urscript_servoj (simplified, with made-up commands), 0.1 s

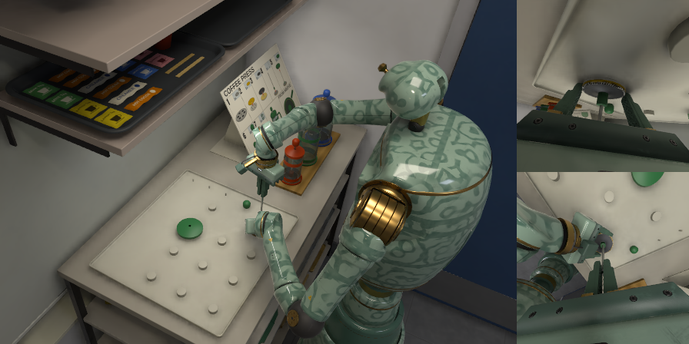R joints 77 -1 -76 88 118 -130 -124, 404 71 182, 0 0 -100, 97 -26 0, 4. L joints 15 31 -41 114 57 -70 8, 402 67 22, 36 -55 -76, 84 54 1, 71. Torso joints 392. Base. Camera 5 1010 1165, 30 -68 -66, -89 -46 6
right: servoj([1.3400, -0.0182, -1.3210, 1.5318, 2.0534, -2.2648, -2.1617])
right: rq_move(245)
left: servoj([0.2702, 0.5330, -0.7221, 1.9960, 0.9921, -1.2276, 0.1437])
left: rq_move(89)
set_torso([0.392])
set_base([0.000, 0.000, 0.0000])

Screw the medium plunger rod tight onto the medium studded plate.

right: servoj([1.4158, -0.0032, -1.4088, 1.5337, 2.0565, -2.1419, -1.7052])
right: rq_move(254)
left: servoj([0.2709, 0.5332, -0.7221, 1.9953, 0.9948, -1.2289, 0.1447])
left: rq_move(95)
set_base([0.000, 0.000, 0.0001])
